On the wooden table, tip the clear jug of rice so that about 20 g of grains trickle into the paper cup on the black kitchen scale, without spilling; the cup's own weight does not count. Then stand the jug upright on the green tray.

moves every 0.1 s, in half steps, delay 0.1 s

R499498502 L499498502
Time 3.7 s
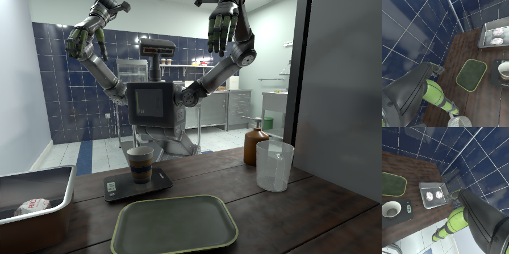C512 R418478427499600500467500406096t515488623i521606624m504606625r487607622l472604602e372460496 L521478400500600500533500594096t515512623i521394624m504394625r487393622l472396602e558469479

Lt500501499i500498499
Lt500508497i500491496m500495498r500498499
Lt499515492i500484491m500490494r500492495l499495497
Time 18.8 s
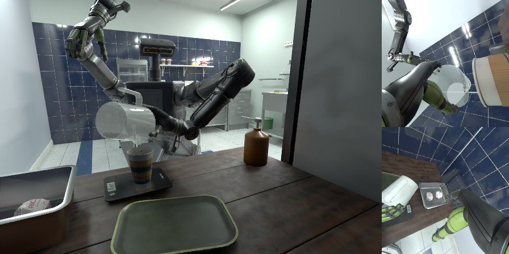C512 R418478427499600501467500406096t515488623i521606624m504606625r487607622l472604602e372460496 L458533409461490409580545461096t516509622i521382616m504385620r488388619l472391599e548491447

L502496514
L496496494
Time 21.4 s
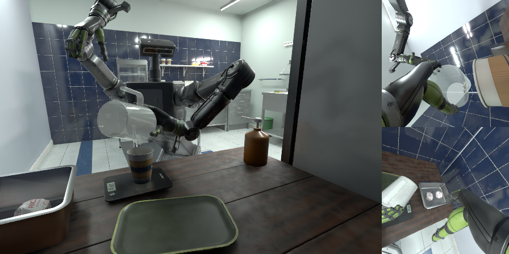C512 R418478427499600500467500406096t515488623i521606624m504606625r487607622l472604602e372460496 L458533409461488409580545460096t515509622i521382616m504385620r488389619l472391599e547492447

L503498521
L501496507
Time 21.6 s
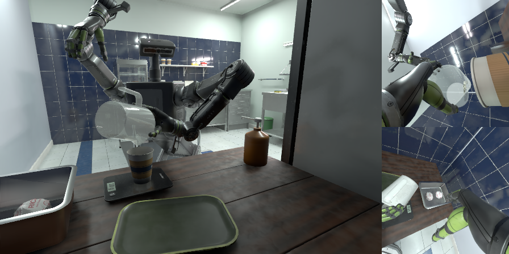C512 R418478427499600501467500406096t515488623i521606624m504606625r487607622l472604602e372460496 L458534410461489409580544460096t515509622i521382616m504385620r488389619l472391599e547492447

L494494484
L494498489
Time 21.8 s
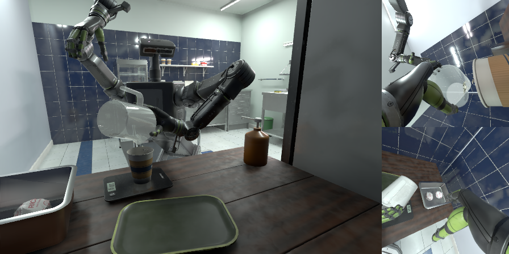C512 R418478427499600500467500406096t515488623i521606624m504606625r487607622l472604602e372460496 L458533410461488409580545460096t515509622i521382616m504385620r488389619l472391599e548492447

L499498506
L503496512t498466501i499523507m499520503r501505502
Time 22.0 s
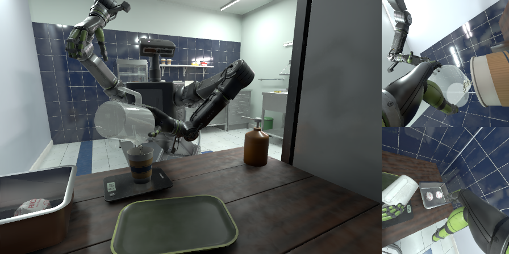C512 R418478427499600501467500406096t515488623i521606624m504606625r487607622l472604602e372460496 L458534409461489409580544460096t515509622i521382616m504385620r488389619l472391599e547492447

hold
Lr501504501
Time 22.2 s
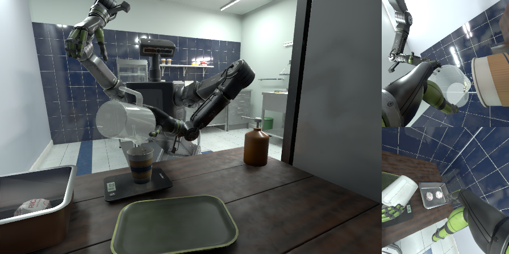C512 R418478427499600501467500406096t515488623i521606624m504606625r487607622l472604602e372460496 L458533410461488409580545460096t516509622i521382616m504385620r488389619l472391599e548492447

L497498503r501502501
hold
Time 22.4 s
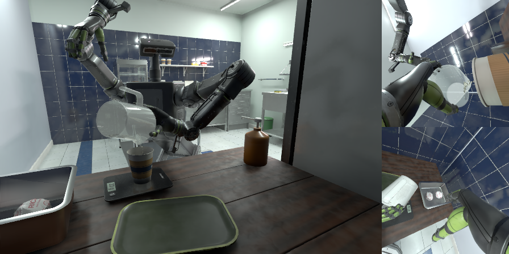C512 R418478427499600500467500406096t515488623i521606624m504606625r487607622l472604602e372460496 L458533410461488409580545460096t516509622i521382616m504385620r488389619l472391599e548492447

Li500523507r501504501
Lt497467501r501502500
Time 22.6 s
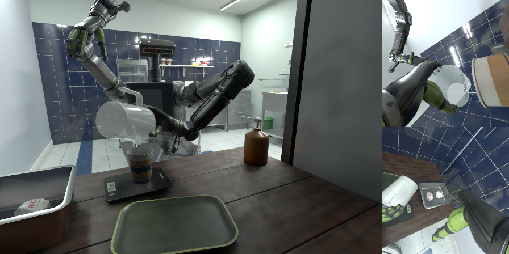C512 R418478427499600501467500406096t515488623i521606624m504606625r487607622l472604602e372460496 L458533410461488409580545460096t516509622i521382616m504385620r488388619l472391599e548492447

hold
Lr501506502
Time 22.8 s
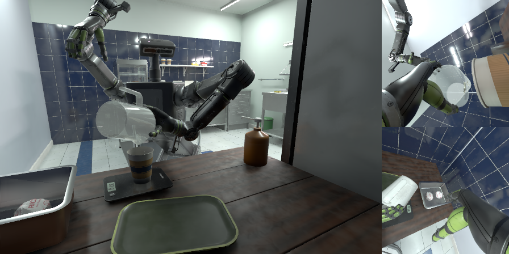C512 R418478427499600501467500406096t515488623i521606624m504606625r487607622l472604602e372460496 L458533410461488409580545460096t516509622i521382616m504385620r488388619l472391599e548492447

Lr501508503
Lr501506502
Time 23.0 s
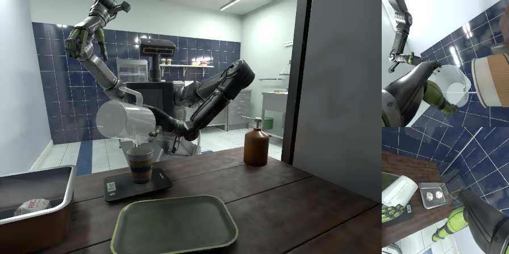C512 R418478427499600501467500406096t515488623i521606624m504606625r487607622l472604602e372460496 L458533410461488409580545460096t516509622i521382616m504385620r488389619l472391599e548492447

Lr501503501
hold
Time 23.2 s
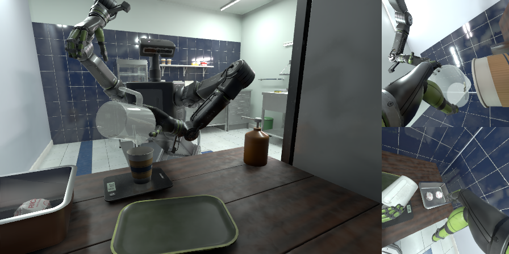C512 R418478427499600501467500406096t515488623i521606624m504606625r487607622l472604602e372460496 L458533410461488409580545460096t516509622i521382616m504385620r487389619l472391599e548492447

hold
hold
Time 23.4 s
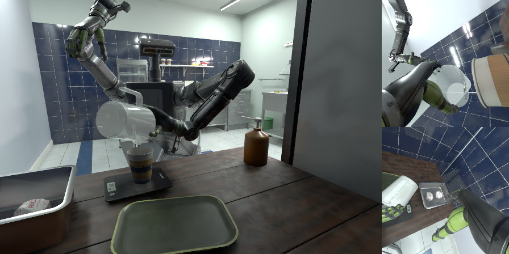C512 R418478427499600501467500406096t515488623i521606624m504606625r487607622l472604602e372460496 L458533410461488409580545460096t516509622i521382616m504385620r487389619l472391599e548492447

L501496512
L504496515
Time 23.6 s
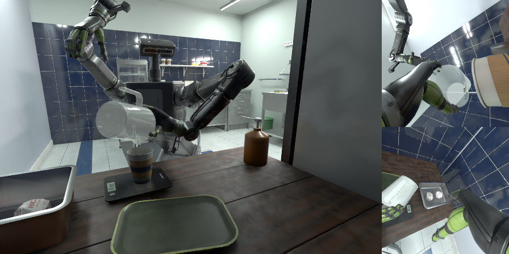C512 R418478427499600501467500406096t515488623i521606624m504606625r487607622l472604602e372460496 L458533410461488409580545460096t516509622i521382616m504385620r487389619l472391599e548492447

L499496497
L492498479
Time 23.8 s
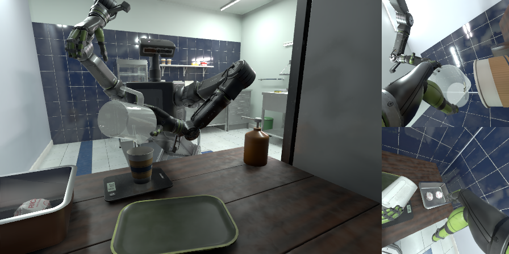C512 R418478427499600500467500406096t515488623i521606624m504606625r487607622l472604602e372460496 L458533410461488409580545460096t516509622i521382616m504385620r487389619l472391599e548492447

L495498496e494496495
L503498521e503498503
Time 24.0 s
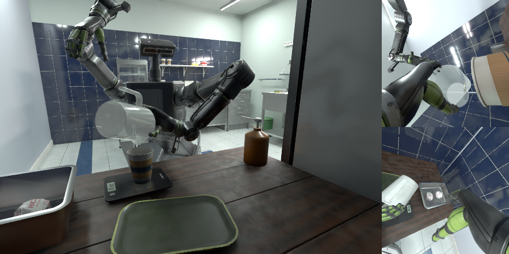C512 R418478427499600501467500406096t515488623i521606624m504606625r487607622l472604602e372460496 L458534409461489409580544460096t516509622i521382616m504385620r487389619l472391599e547492447

L500496509
L494496484
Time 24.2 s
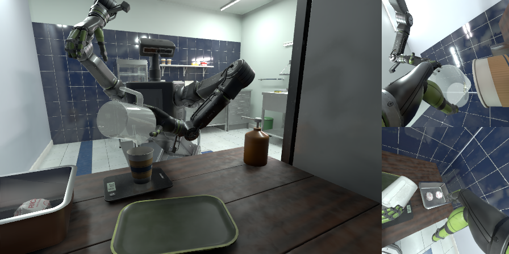C512 R418478427499600501467500406096t515488623i521606624m504606625r487607622l472604602e372460496 L458533410461488409580545460096t516509622i521382616m504385620r487389619l472391599e548492447

L495496487
L499498506
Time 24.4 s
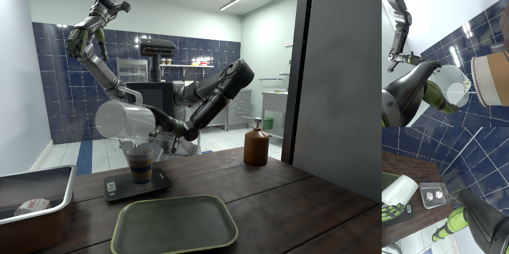C512 R418478427499600500467500406096t515488623i521606624m504606625r487607622l472604602e372460496 L458533408461488409580545460096t516509622i521382616m504385620r487389619l472391599e547492447

L502498514
hold
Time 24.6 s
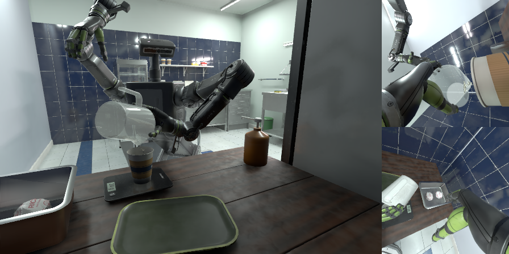C512 R418478427499600501467500406096t515488623i521606624m504606625r487607622l472604602e372460496 L458534410461489409580544460096t516509622i521382616m504385620r487389619l472391599e547492447

hold
hold
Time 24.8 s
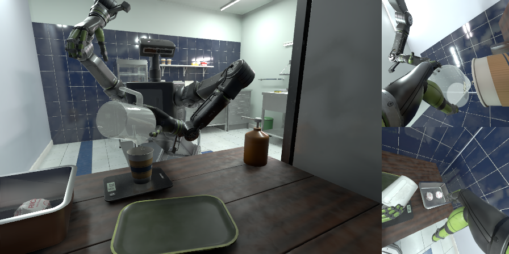C512 R418478427499600500467500406096t515488623i521606624m504606625r487607622l472604602e372460496 L458533410461488409580545460096t516509622i521382616m504385620r487389619l472391599e547492447

hold
hold
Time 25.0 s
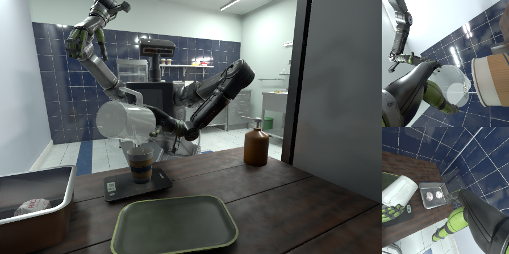C512 R418478427499600501467500406096t515488623i521606624m504606625r487607622l472604602e372460496 L458534410461488409580545460096t516509622i521382616m504385620r487389619l472391599e547492447

hold
hold
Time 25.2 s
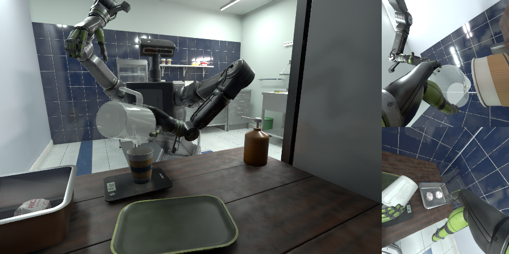C512 R418478427499600501467500406096t515488623i521606624m504606625r487607622l472604602e372460496 L458534410461488409580545460096t516509622i521382616m504385620r487389619l472391599e547492447

hold
hold
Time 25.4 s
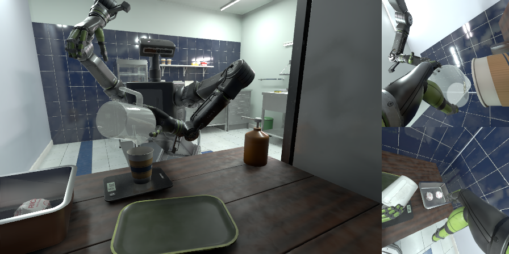C512 R418478427499600501467500406096t515488623i521606624m504606625r487607622l472604602e372460496 L458534410461488409580545460096t516509622i521382616m504385620r487389619l472391599e547492447

hold
hold
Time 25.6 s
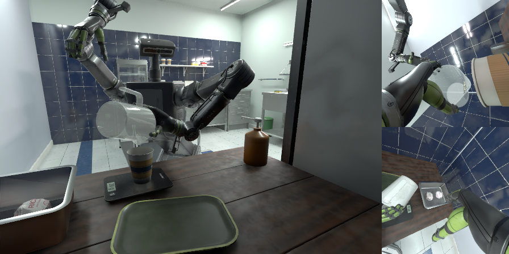C512 R418478427499600501467500406096t515488623i521606624m504606625r487607622l472604602e372460496 L458534410461488409580545460096t516509622i521382616m504385620r487389619l472391599e547492447

hold
L501496512497500501500
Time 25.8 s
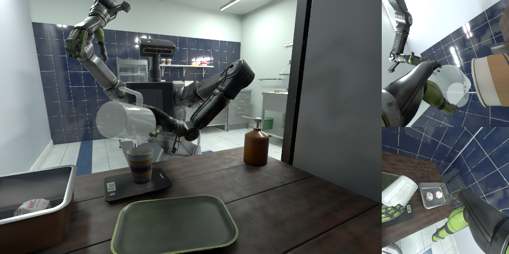C512 R418478427499600501467500406096t515488623i521606624m504606625r487607622l472604602e372460496 L458534410461488409580545460096t516509622i521382616m504385620r487389619l472391599e547492447

L503496517
L498498499497500501500
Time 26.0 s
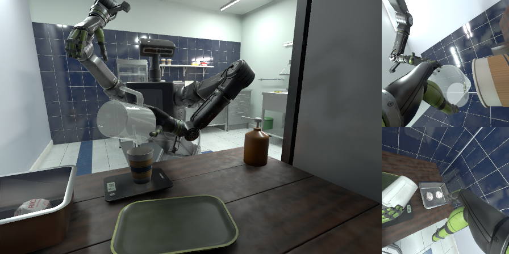C512 R418478427499600501467500406096t515488623i521606624m504606625r487607622l472604602e372460496 L458533411461488409580545460096t516509622i521382616m504385620r487389619l472391599e548493447

L491496481
L495498496
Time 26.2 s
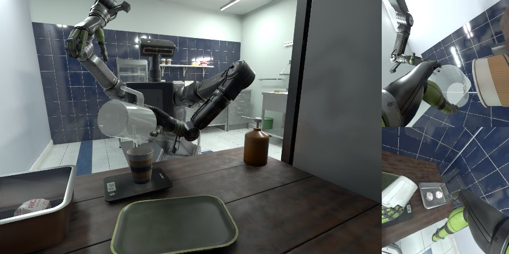C512 R418478427499600500467500406096t515488623i521606624m504606625r487607622l472604602e372460496 L458533409461487409580545459096t516509622i521382616m504385620r487389619l472391599e547493446

L504498520
L503496508
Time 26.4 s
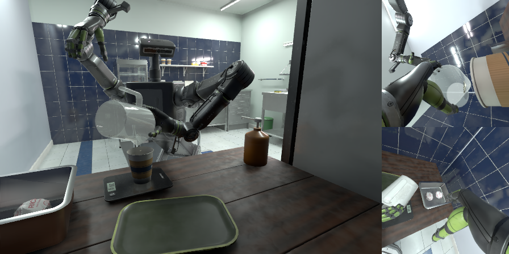C512 R418478427499600501467500406096t515488623i521606624m504606625r487607622l472604602e372460496 L458534410461487409580544459096t516509622i521382616m504385620r487389619l472391599e547493446

L494494484
L492496488
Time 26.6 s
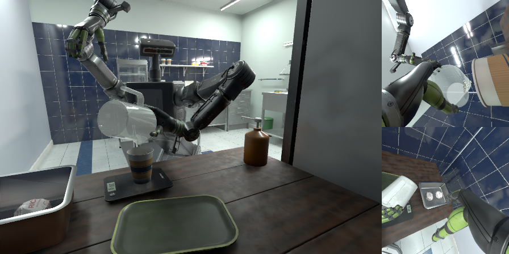C512 R418478427499600500467500406096t515488623i521606624m504606625r487607622l472604602e372460496 L458533410461487409580545459096t516509622i521382616m504385620r487389619l472391599e548493447

L499498506i500524507m500521503r501505501
L502498514
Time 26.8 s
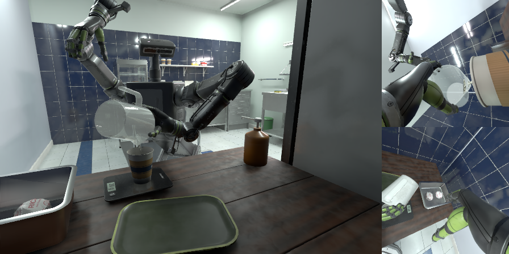C512 R418478427499600501467500406096t515488623i521606624m504606625r487607622l472604602e372460496 L458533409461487409580544459096t516509622i521382616m504385620r487389619l472391599e547493447

hold
Lr501507502
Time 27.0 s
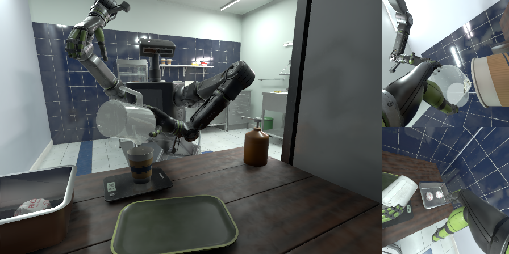C512 R418478427499600501467500406096t515488623i521606624m504606625r487607622l472604602e372460496 L458533410461487409580545459096t516510622i521382616m504385620r488389619l472391599e548493447

hold
hold
